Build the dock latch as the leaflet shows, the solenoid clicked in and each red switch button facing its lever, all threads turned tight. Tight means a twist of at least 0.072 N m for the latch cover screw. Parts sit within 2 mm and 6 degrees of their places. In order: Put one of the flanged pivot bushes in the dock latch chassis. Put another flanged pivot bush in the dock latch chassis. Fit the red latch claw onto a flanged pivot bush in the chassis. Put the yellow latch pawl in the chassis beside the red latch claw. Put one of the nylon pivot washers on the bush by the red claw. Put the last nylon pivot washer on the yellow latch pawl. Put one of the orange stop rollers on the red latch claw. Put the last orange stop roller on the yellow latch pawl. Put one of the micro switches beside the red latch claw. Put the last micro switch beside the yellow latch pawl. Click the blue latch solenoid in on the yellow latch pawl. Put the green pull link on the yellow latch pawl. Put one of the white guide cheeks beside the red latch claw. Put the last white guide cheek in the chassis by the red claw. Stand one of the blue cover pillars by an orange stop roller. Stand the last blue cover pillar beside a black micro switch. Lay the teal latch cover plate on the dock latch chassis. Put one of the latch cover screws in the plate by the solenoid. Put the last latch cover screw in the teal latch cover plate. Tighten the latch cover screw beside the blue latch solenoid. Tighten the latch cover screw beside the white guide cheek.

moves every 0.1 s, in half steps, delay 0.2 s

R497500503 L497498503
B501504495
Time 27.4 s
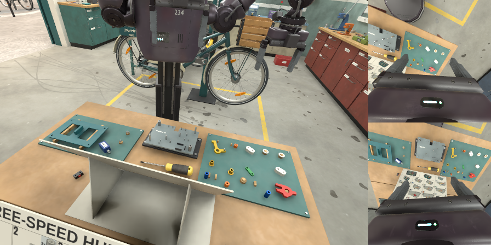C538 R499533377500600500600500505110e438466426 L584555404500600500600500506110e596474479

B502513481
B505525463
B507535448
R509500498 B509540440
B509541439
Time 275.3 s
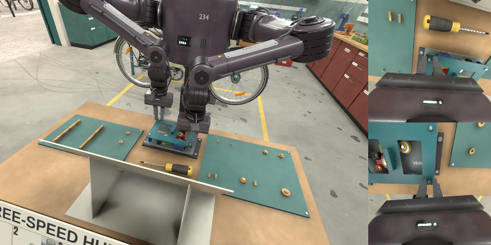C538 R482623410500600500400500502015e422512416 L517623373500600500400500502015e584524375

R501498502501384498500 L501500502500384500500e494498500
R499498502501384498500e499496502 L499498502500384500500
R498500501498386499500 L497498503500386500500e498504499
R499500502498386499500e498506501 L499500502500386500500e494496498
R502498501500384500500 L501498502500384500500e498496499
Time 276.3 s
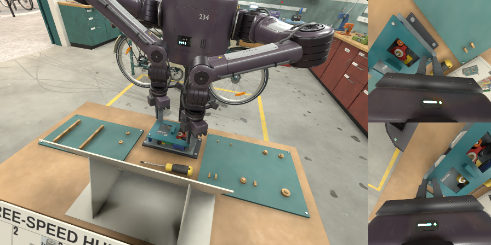C538 R482623410500600500559500419015e426506416 L517623374500600499558500419015e585527375

R501498502500476500500 L501498502500478500500
L501498502
hold
hold
hold
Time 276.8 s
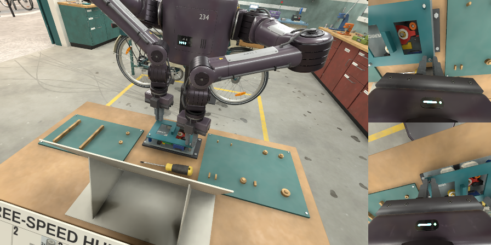C538 R482623410500600500591500459008e428503416 L517623373500600500591500458015e585530375

hold
hold
hold
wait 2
R499500502500550500500 L499500504500548500500
R499500502500598500500 L499500504500598500500
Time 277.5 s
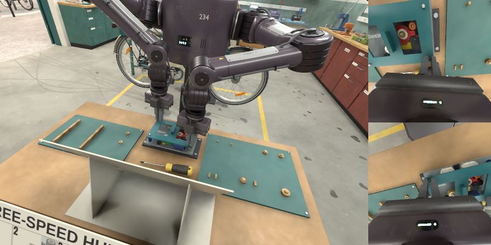C538 R482623410500600500591500458008e428503416 L517623373500600500591500458008e586530375

R499500502500614500500 L499500504500614500500e490480499
R499500502500616500500 L499500504500616500500
R499500502500616500500 L499500504500616500500e490476499
R499500502500616500500 L499500504500616500500
R499500502500616500500 L499500504500616500500e485476500
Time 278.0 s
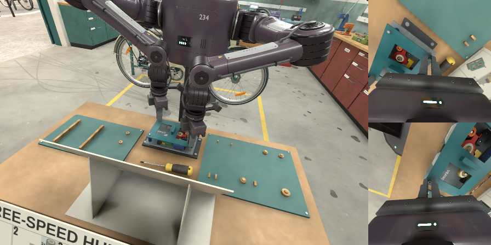C538 R482623410500600500522500402008e423509416 L517623373500600500522500402008e584526375

R499500502500614500500 L499500504500616500500
R499500502500614500500 L499500504499616502500e485476502
R499500502500616500500 L499500504500614500500
R499500502500616500500e491520503 L499500504500616500500
R499500502500614500500 L499500504500616500500
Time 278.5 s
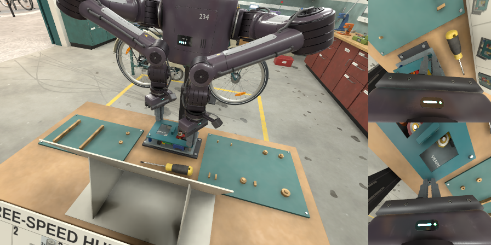C538 R482623410500600500423500437008e419516417 L517623373500600500422500437008e581518375

R499500502499616502500 L499500504500616500500e480470504
R499500502499616502500 L499500504500616500500
R499500502500616500500e495518503 L499500504500614500500
R499500502500616500500 L499500504502614501500
R499500502500616500500 L499500504502616501500e491490502
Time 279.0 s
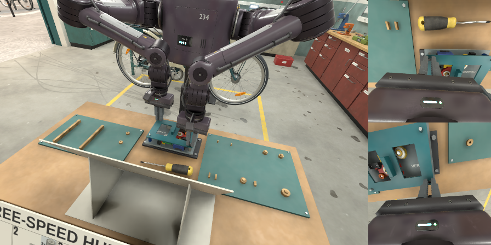C538 R482623410500600500409500541008e417522418 L517623373500600500409500541008e577510377

R499500502500616500500 L499500504500616500500e496502499
R499500502500614500500e500496500 L499500504499616502500e498502499
R499500502500616500500 L499500504500616500500e501506498
R499500502499616502500e498506501 L499500504500614500500e496504499
R499500502500616500500e503494497 L499500504502616501500e498504499
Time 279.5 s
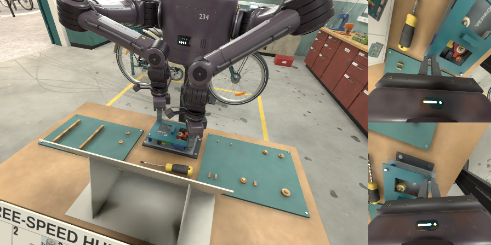C538 R482623410500600500496500600008e415526419 L517623373500600500496500600008e575507377

R499500502500614500500e502492499 L499500504502616501500e501506498
R499500502500616500500 L499500504500616500500e501504498
R499500502500616500500 L499500504500616500500
R499500502500608500500 L499500504502606501500
R499500502500566500500e498510501 L499500504502566501500
